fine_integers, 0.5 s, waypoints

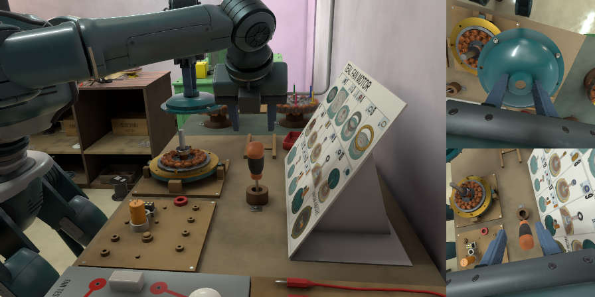R 574 -141 196, -1 55 -83, 100 0 -1, 50. L 387 179 191, 0 0 -100, 0 100 0, 43. Base. Camera 616 -746 386, -15 92 -36, 99 14 -5
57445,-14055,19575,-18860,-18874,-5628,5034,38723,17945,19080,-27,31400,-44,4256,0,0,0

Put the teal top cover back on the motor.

57422,-14066,19552,-18857,-18874,-5634,5034,38512,6144,19053,-8,31390,-93,3259,4,-4,4
